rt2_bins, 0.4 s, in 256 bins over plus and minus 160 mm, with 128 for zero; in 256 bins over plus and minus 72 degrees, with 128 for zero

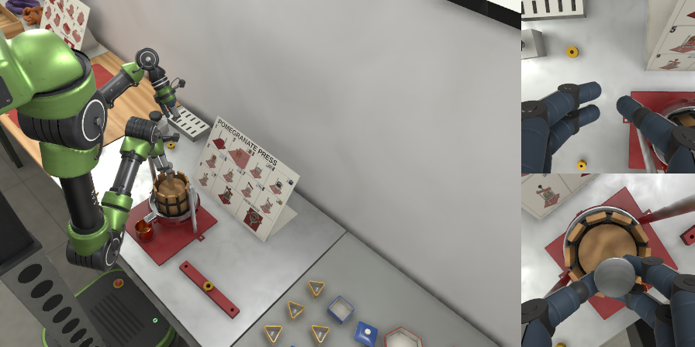R 380 -80 273, 14 -18 -97, -56 -82 7, 4, tips 0 -10 143, 12 19 147, -12 3 144. L 552 82 297, 18 6 -98, -16 -98 -9, 14, tips 0 16 145, 12 -15 147, -12 -14 146. Base. Camera -143 -861 1291, 53 39 -75, 65 -76 6

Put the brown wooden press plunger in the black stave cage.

0 128 128 95 128 128 128 255 128 128 128 128 128 128 128 128 128 128 128 128 128 128 128 227 128 128 128 128 128 128 128 128 128 128 128 128
